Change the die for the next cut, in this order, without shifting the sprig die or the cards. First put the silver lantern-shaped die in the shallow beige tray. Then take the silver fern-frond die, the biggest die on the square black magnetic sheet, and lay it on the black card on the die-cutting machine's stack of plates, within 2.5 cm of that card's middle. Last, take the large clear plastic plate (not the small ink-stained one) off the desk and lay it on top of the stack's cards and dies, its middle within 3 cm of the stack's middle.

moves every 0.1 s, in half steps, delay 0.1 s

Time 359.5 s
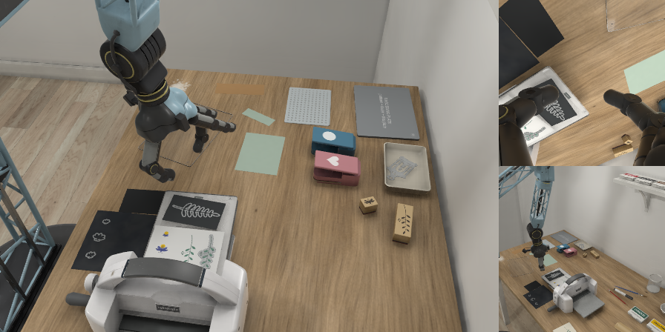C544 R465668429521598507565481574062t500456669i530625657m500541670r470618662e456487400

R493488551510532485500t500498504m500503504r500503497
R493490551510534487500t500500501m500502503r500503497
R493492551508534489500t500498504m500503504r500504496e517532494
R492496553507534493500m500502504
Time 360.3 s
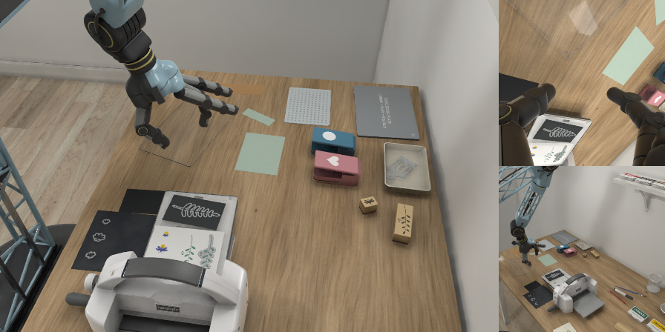C544 R463666451533594502590468530074t500450675i530625657m500547678r470618663e463497401

R496518546506532513500t500501500m500499500r500505496e519518535
R498518544506534515500t500497500m500503500r500505496e516518531
R496518542504534515500t500499500m500501500r500504496e516516531
R496518544504532515500t500496500m500504500
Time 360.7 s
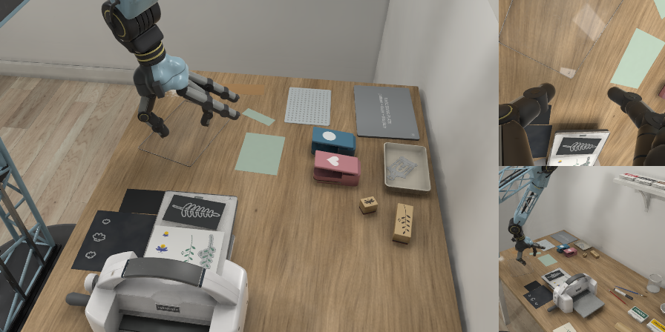C544 R462670461524597499597476505076t500449676i530625657m500549678r470622659e467501409

R498520544506532517500t500499500m500500501
R498518542506532517500t500497500m500503500
R498518542506532515500t500499500m500500499
R496518544506532515500t500496500m500504499e514524518
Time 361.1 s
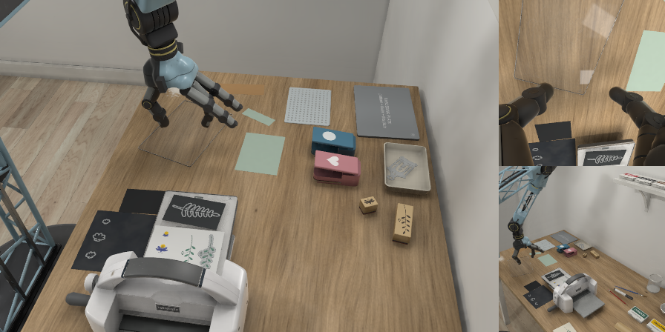C544 R461674470512599498597488481080t500447676i530625657m500551678r470624657e470505416

R498520544504532515500t500499500m500501500e514528514
R497530546504528513500t500497500m500503500e518540519
R494548554505522511500t500499500m500500501e525560526
R495550550503514507500t500496500m500503500e525562526
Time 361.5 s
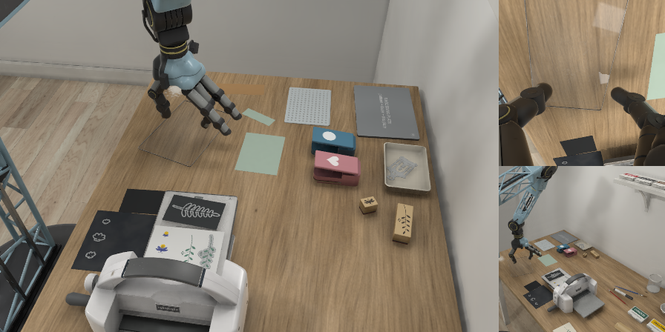C544 R460680480502600500591498460085t500445676i530625657m500553678r470624657e473511420

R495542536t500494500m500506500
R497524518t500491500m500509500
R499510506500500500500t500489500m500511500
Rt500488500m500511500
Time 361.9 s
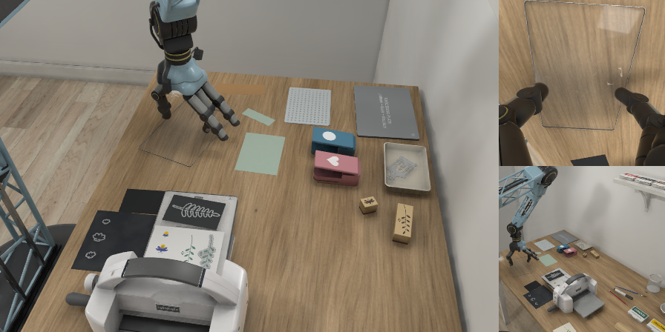C544 R459687486500600500590500456099t500438676i530625657m500560678r470624657e477521425

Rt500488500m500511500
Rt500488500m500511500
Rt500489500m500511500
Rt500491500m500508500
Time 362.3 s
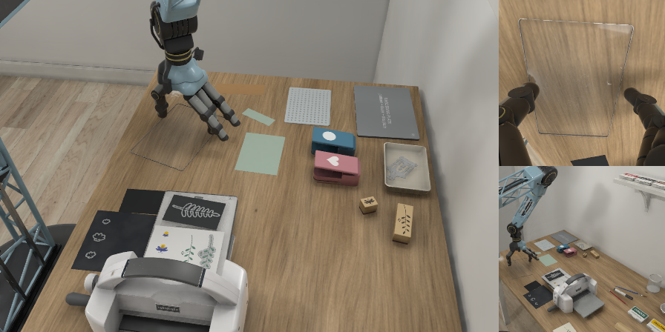C544 R459687486500600500590500455127t500425676i530625657m500574678r470624657e477522425

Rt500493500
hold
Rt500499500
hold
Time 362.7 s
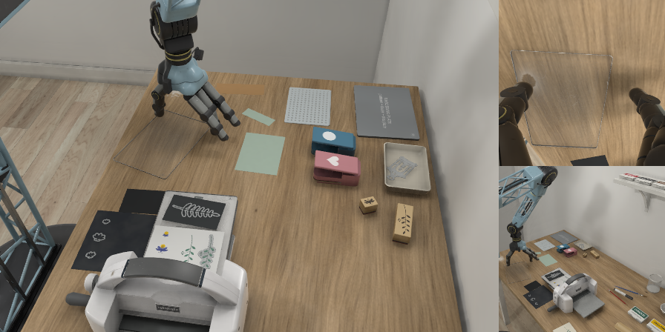C544 R459687486500600500590500456141t500417676i530625657m500581678r470624657e477522425

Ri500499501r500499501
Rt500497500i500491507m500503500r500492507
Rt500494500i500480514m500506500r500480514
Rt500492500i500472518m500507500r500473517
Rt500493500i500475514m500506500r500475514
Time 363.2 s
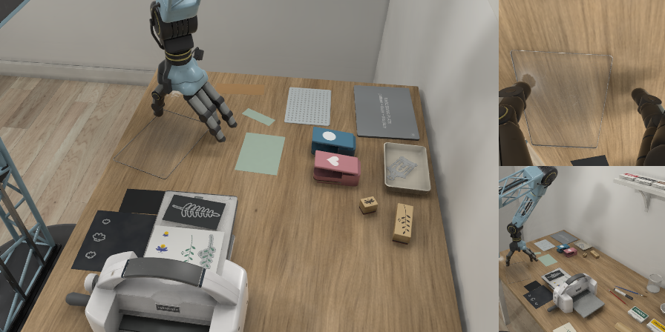C544 R459687486500600500590500456150t500413676i530611667m500586678r470611667e477522425

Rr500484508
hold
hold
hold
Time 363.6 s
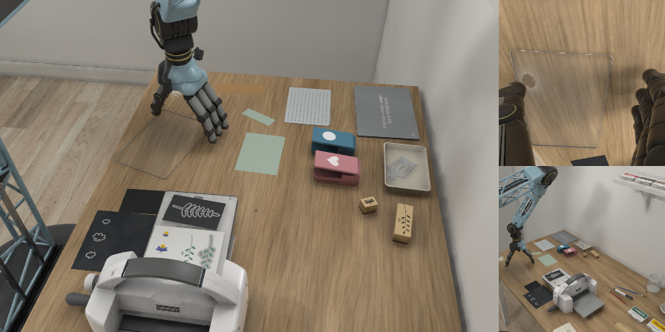C544 R459687486500600500590500456152t500407676i530591678m500590678r470591678e477522425

R487500490t500503500i500496500m500497500r500496500
R473500478t500507500i500493500m500493500r500493500
R454502465t500510500i500491500m500491500r500491500
R443502458500502500500t500510500i500495500m500491500r500495500
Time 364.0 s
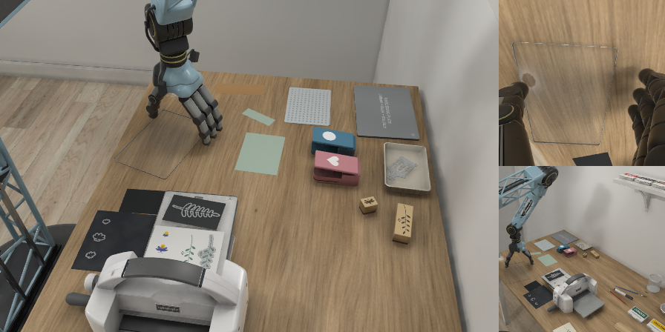C544 R455687483500600500590500456149t500412676i530585678m500585678r470585678e477522424

R449502460t500502500i500495500m500496500r500495500e500522456
R464502471t500501500i500496500m500497500r500496500e499522464
R480502485500500500500t500501500e501512482
Re500502498
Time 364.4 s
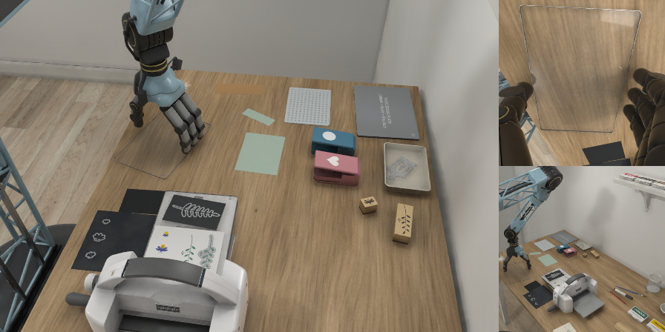C544 R446688476500600500589500455137t500418677i530578678m500578679r470578678e477525415

Rt500501500
Rt500506502i500496501m500496501r500496501
R500500500t500501500i500499500m500500499r500500499
R500504500t500504500i500498500m500499500r500498500
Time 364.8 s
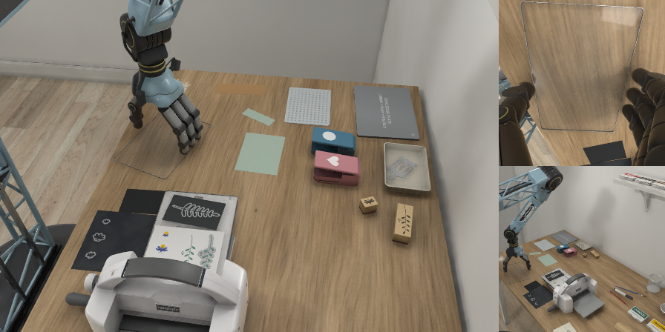C544 R446688476500600500589500455131t500421677i530576679m500575679r470575679e477526415

R498508500t500499498i500502499m500502499r500502499
R498510500
R500510500
R500510500t500499500r500501500
